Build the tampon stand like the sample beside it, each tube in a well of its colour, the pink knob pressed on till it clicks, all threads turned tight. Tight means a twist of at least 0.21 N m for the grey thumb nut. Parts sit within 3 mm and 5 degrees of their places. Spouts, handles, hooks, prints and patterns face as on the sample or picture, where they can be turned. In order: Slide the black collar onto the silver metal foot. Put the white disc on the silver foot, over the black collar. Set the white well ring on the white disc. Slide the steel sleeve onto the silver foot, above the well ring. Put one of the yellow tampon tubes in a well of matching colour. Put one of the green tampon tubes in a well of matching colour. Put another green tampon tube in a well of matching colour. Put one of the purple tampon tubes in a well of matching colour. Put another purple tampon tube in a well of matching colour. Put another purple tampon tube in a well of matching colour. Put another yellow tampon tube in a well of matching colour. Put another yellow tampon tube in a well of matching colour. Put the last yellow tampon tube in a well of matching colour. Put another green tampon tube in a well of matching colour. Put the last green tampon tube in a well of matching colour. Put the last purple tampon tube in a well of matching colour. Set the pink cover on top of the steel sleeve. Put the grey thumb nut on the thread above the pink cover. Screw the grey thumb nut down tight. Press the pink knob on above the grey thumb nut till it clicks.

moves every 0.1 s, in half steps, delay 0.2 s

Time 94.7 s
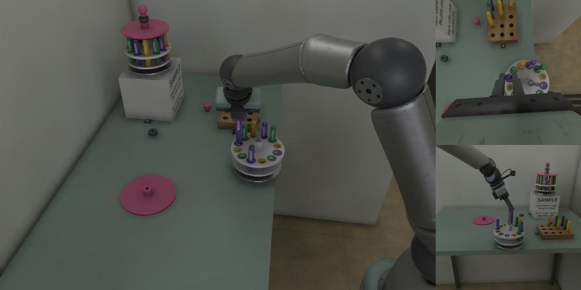C539 R512652469507587550599500487015e558567372

hold
R500504500503500500500
R499508498506500501500
R499512498
R500514500
R501520502
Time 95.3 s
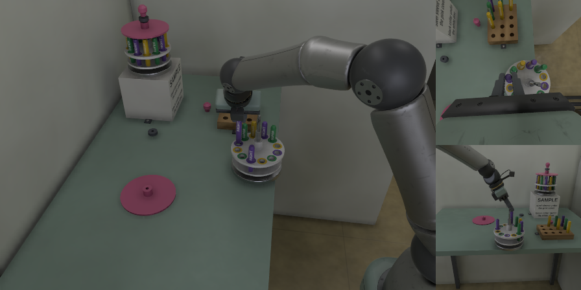C539 R512653468507585552599500487015e558567371

R500526500
R499528498
R500526500
R500522500
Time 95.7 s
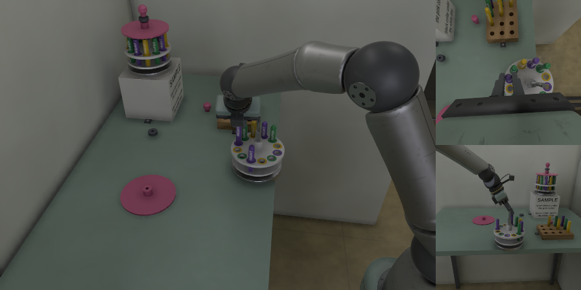C539 R512658468507585552599500487015e556568372

R500518500
R500512500
R500508500
hold
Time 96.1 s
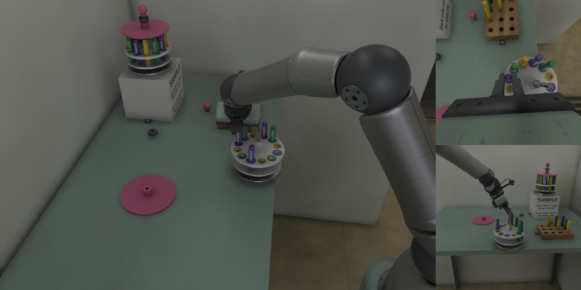C539 R512662468507585552599500487015e554569372

hold
hold
R500500500500500500510
R500500500500500500504
hold
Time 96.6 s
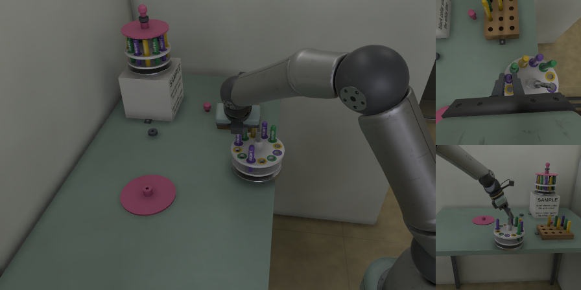C539 R512663468507585552599500487015e553569372

hold
hold
hold
hold
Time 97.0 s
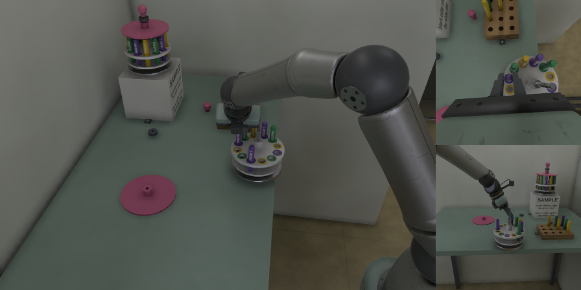C539 R512663468507585552599500487019e553569372

hold
hold
hold
hold
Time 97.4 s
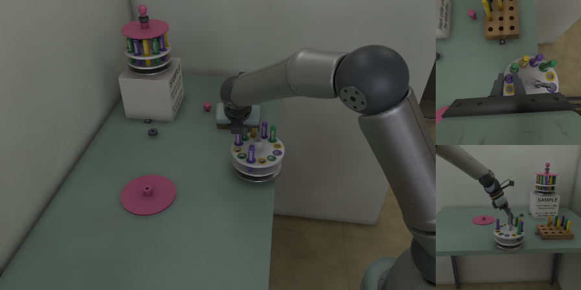C539 R512663468507585552599500487019e553569372

hold
hold
R500482500
R501460502
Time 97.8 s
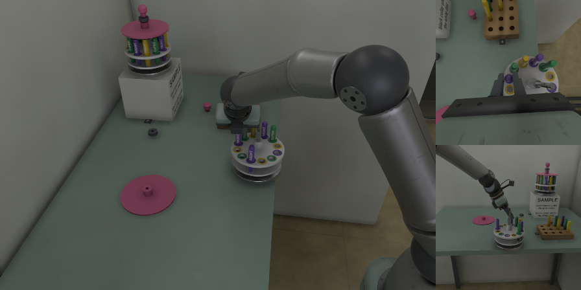C539 R512663468507585552599500487019e553569372

R504432515500492500500
R507420535500484500509
R512432564499480498500
R512454590499480498500
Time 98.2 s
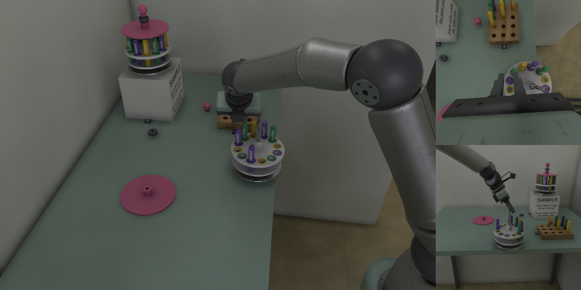C539 R513652471504585552600500491022e557567372

R507476606498480501500
R501490608498478501500
R494502609500478500500
R487512607500480500500
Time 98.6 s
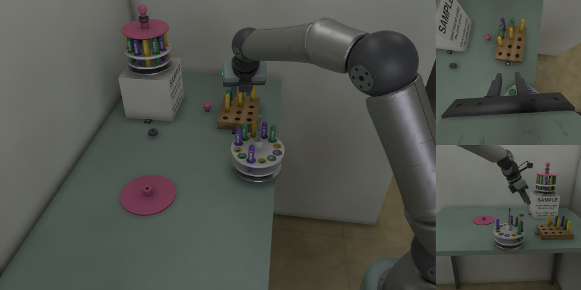C539 R515643491497586551600500506028e561568383

R480522604500480500500
R474534599500478500500
R468554586501478502500
R469572570501480502500
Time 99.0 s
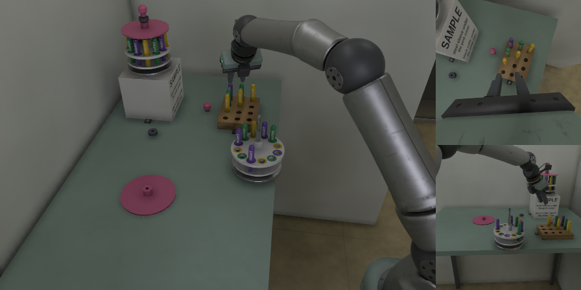C539 R511646514489587549598500522028e558580403

R476584544500482500500
R486586518500486500500
R492564503501492502500
R497540500
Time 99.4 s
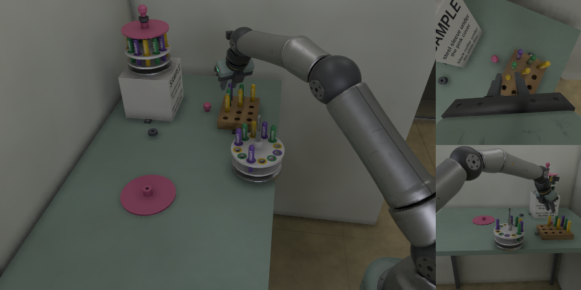C539 R506662527482587546593500536028e557596419

R500522500
R499512498
R499504498
hold
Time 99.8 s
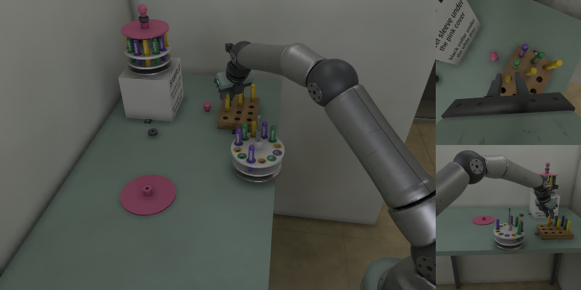C539 R506670527481586546592500538028e556598421

hold
R500500500500500500486
hold
hold
hold
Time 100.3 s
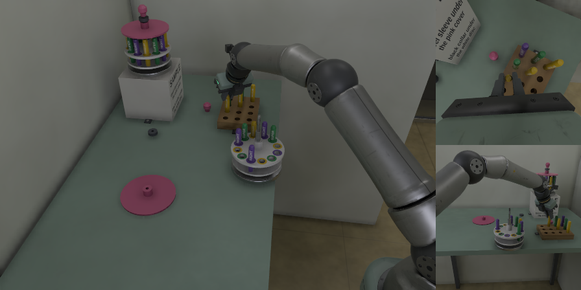C539 R506670527481586546592500538015e556598421

R500496500
R500482500
R500460500
R501432492
R502410480
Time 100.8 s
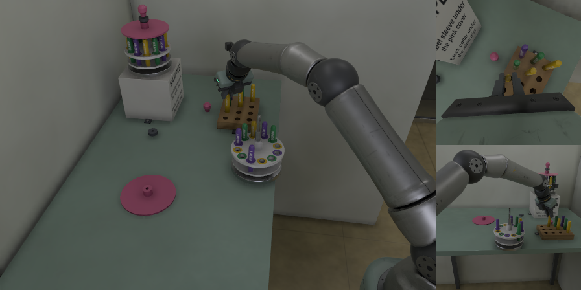C539 R506668527481586546592500538015e556598421

R503404462
R504412444
R506422427499500498500
R506428417
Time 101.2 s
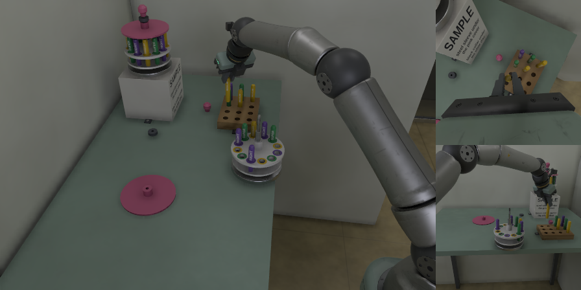C539 R506649521481586547592500538015e558590415

R506436414
R508442410
R509448407
R508452403
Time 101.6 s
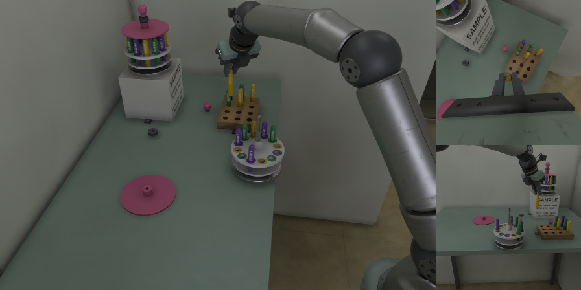C539 R507634503481586546592500538015e563575400

R506462401
R507474398
R506500401
R507528408
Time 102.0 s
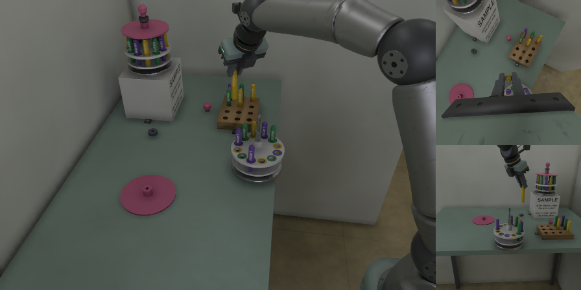C539 R509624481481586546592500538015e571564382

R505562432
R504586456
R502596476
R500586487
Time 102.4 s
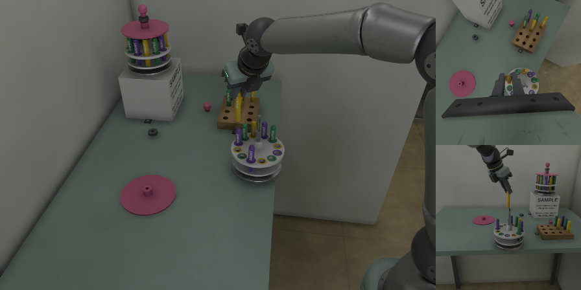C539 R511633463481587546592500538015e579559371

R500564497
R500540500
R500520500
R500510500
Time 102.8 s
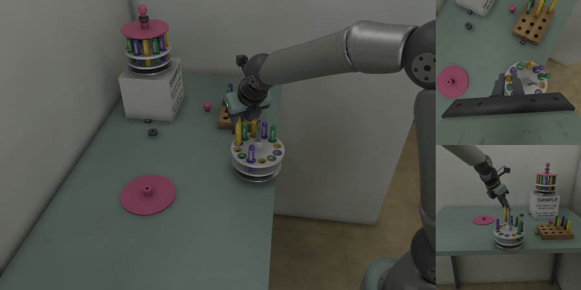C539 R511649461481587546592500538015e576560372

R500506500
hold
hold
hold
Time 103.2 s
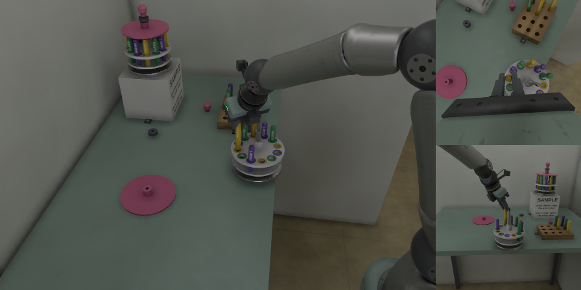C539 R511652461481587546592500538015e575560373

R499502498
R499506498
R499512498
R498514501
R498520501
R500526500
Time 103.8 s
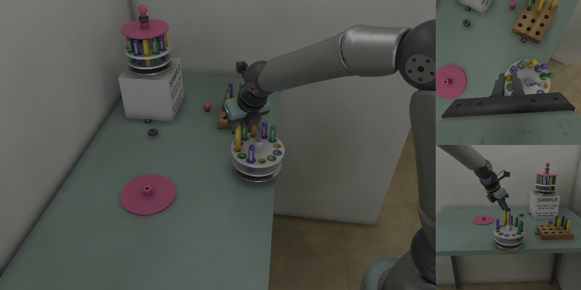C539 R511653461481587546592500538015e574561373

R502530499
R502528499
R500522500
R500516500
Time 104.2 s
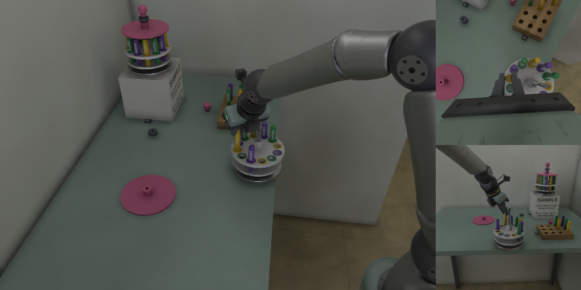C539 R510659461481587546592500538015e572562374

R500512500
R500508500
hold
hold
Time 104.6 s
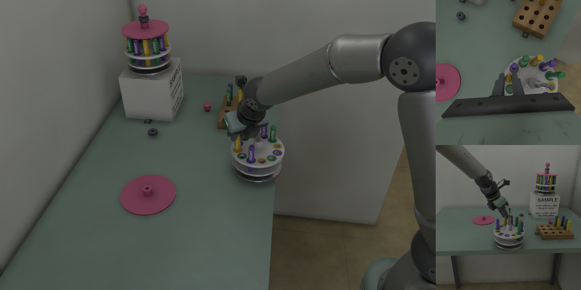C539 R510662461481587546592500538015e570562375

hold
R500500500500500500504
hold
hold
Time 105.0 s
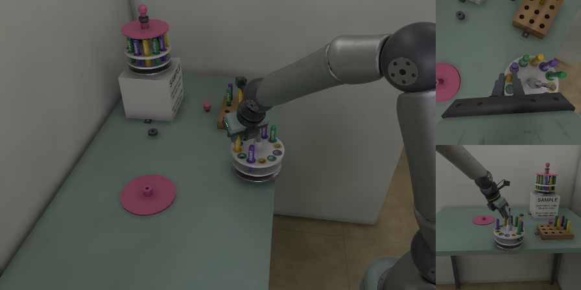C539 R510663461481587546592500538016e570563375

hold
hold
hold
hold
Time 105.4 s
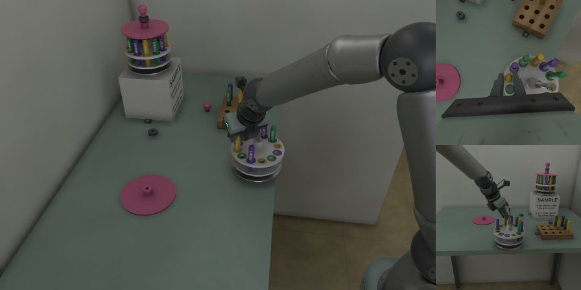C539 R510663461481587546592500538019e570563375

R500482500
R498460504
R494444522500498500500
R490442546500496500509
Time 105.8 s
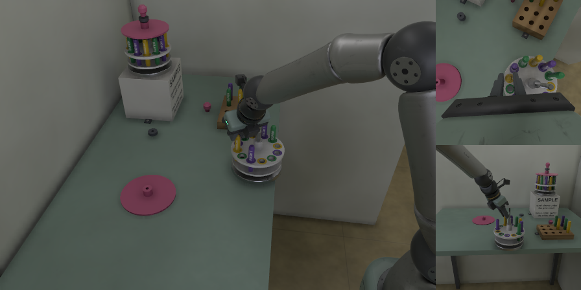C539 R510660461481587546592500538019e570562375

R489452574500496500500
R490466594500496500500
R493480607500496500500
R498486608501496502500
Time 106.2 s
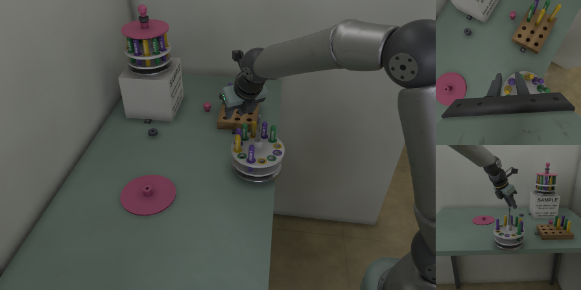C539 R508649473480587546591500540028e571563378

R503492607501494502500
R508496608
R514502609500496500500
R514506606500496500500
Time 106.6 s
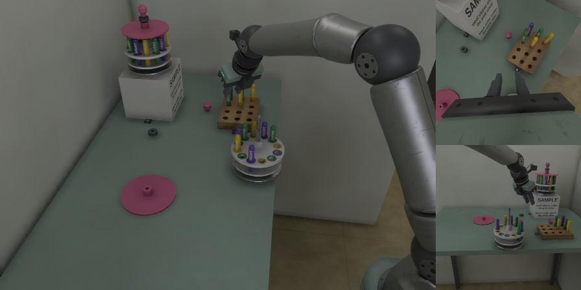C539 R508646497478587545590500544028e567570394

R520512606501496502500
R523522601501494502500
R529542592
R525562577503496500500
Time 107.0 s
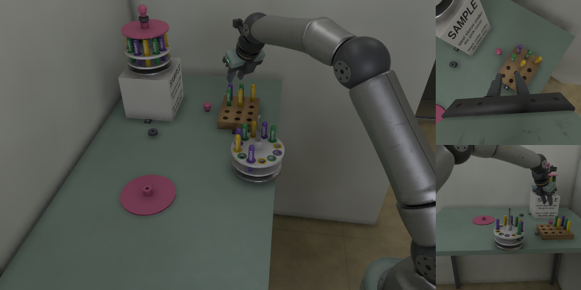C539 R512648520477587544588500547028e565583412

R517576550503496500500
R510578523
R503560508
R501538502
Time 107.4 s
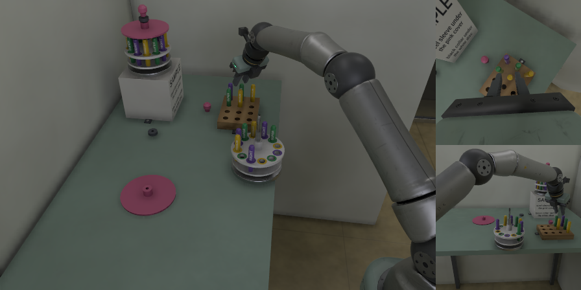C539 R517662535476587543587500549028e566598426

R500520500500498500500
R499510498
R500504500500500500500
hold
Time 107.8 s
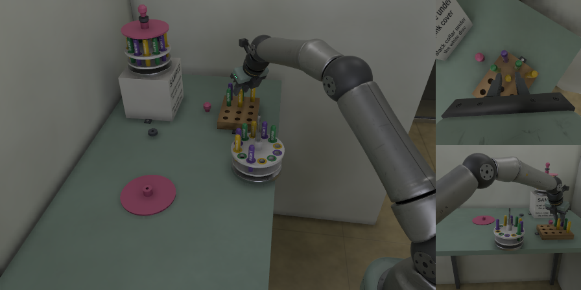C539 R517670535475587543587500550028e566600428

hold
R500500500500500500486
hold
hold
R500500500500500500497
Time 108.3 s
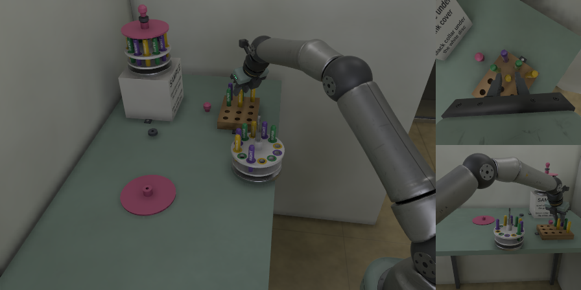C539 R517670535475587543587500550016e566600428

R500492500
R500474500
R502448496500500500496
R503422490500500500509
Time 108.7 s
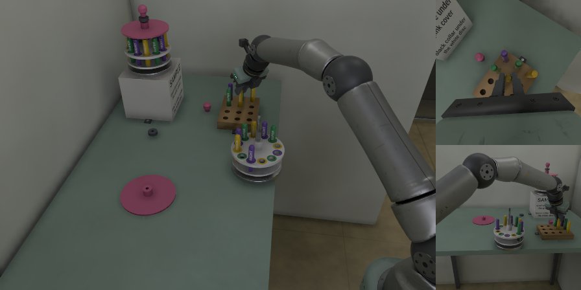C539 R517669535475587543587500550015e566600428

R507410474
R514412453
R519420437
R523430429e531424435
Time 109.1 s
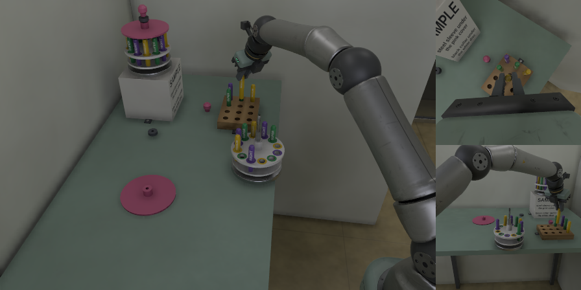C539 R518652531475586544587500550015e568594424

R525440422e534428430
R527444418
R526448413
R528450412
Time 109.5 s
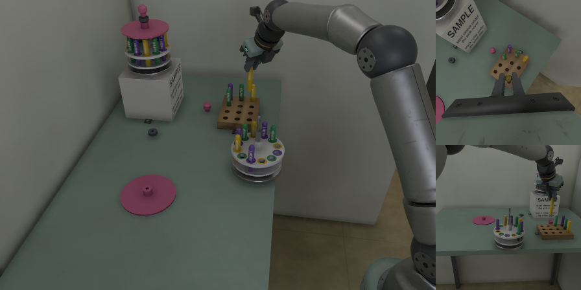C539 R524637515475586544587500550015e574577409

R527456411
R527462408
R530468408
R530478405
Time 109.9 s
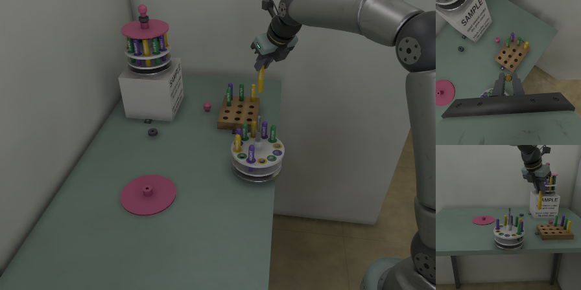C539 R530627495475586544587500550015e582564391

R530498405
R529524411
R523554429
R515580451
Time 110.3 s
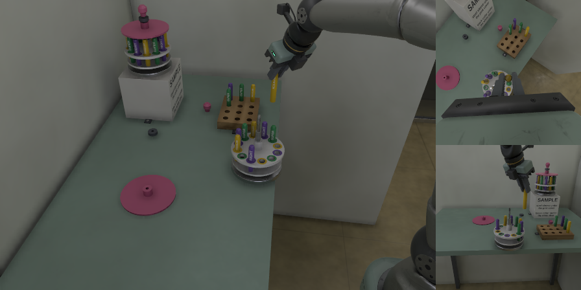C539 R536624474475586544587500550015e591557372

R508592471
R505588486
R502570493
R500548497
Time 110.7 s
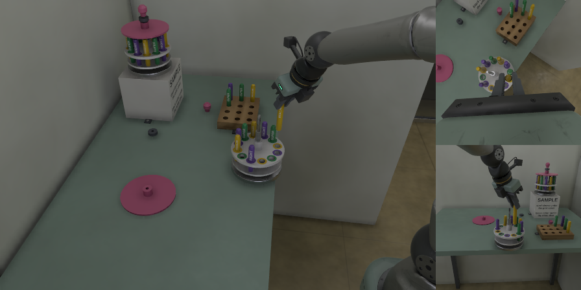C539 R539642465475586544587500550015e594556365

R500526500
R498514501
R500506500
R500504500
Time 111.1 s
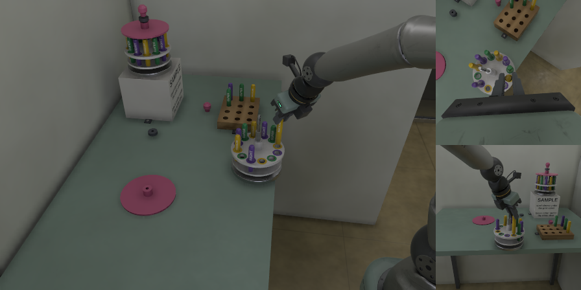C539 R540651464475587544587500550015e592556369

hold
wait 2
R500502500
R500506500
R499512498
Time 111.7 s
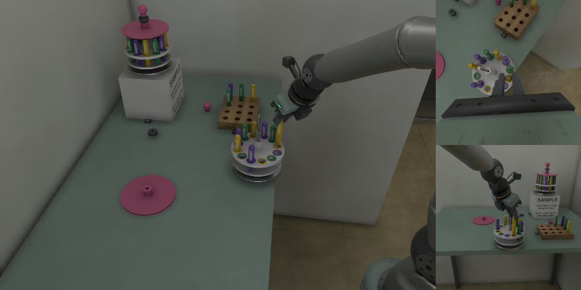C539 R539652464475587543587500550015e592557369

R500516500
R500520500
R502526499
R500528500
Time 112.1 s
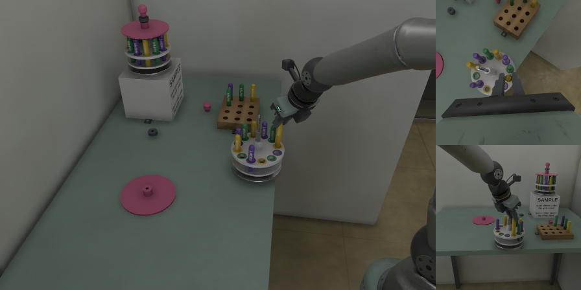C539 R539654464475587543587500550015e591557370

R500526500
R500522500
R500518500
R500512500
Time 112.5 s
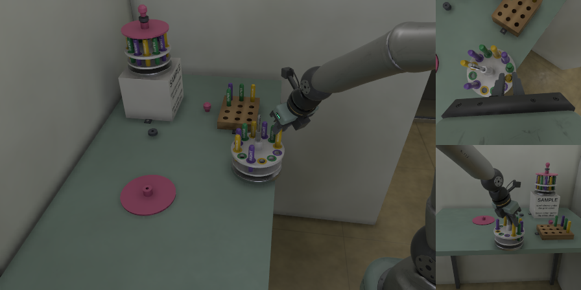C539 R539660464475587543587500550015e589558373

R500508500
hold
hold
hold
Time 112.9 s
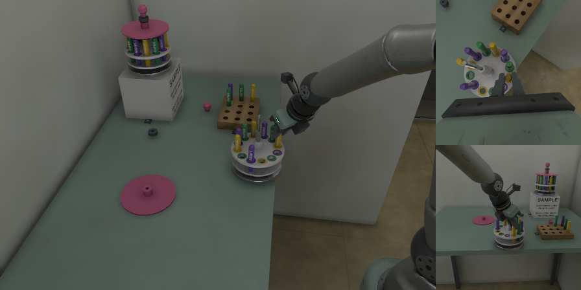C539 R539663464475587544587500550015e589558375

R500500500500500500510
R500500500500500500504
hold
hold
